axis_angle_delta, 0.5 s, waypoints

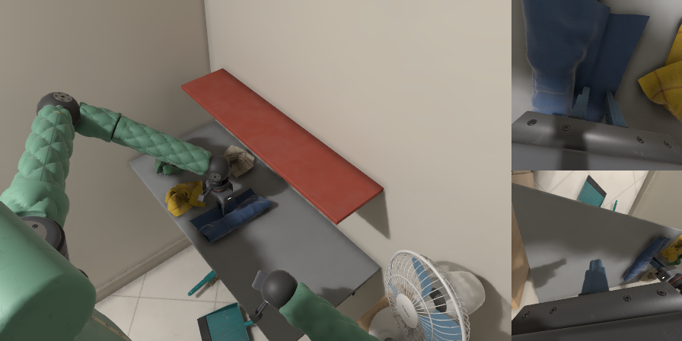R 551 85 123, 23 43 -87, -54 80 25, 0. L 623 480 15, 0 -5 -100, -6 100 -5, 27. Base. Camera 208 -330 1164, 39 57 -72, 82 -57 0

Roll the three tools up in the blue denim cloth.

right position: 0.0 0.0 0.0
left position: 0.0 -0.6 0.0; rotation: -0.88 0.47 -0.03 0.1; gripper: 3.6
base: 0.0 0.0 0.0
